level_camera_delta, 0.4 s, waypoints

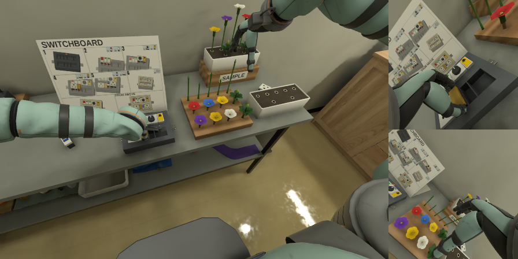R 134 227 409, 0 100 0, -30 0 95, 81, tips 13 -10 103, 18 89 104, 3 90 105. L -166 502 351, 2 100 1, 31 0 -95, 40, tips 13 -12 105, 17 -64 105, 3 -64 105. Base. Camera 553, 3 80 59, 100 -4 0

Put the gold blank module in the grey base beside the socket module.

R499500500500500500500 L500501500500500500504t500503500i500498500m500498500 B500500500
